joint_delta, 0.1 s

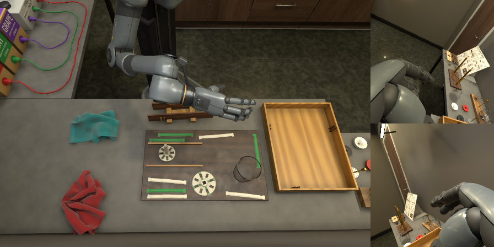R joints -8 28 26 128 78 -58 25, 524 -310 375, 36 81 -47, 92 -23 32, 96, tips 17 -13 122, 29 106 124, 6 107 125, -18 107 121. L joints -22 97 39 142 -123 61 -35, 480 213 460, 67 -57 -47, -56 -81 18, 71, tips 17 13 122, 29 -105 124, 6 -44 75, -13 -40 67. Torso joints 754. Base. Camera 616 -685 945, -24 33 -91, 78 62 2

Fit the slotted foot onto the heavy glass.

R503501499495499501499500 L503511494495500495507499t500500500i500500500m500500500r500500500 B503500479
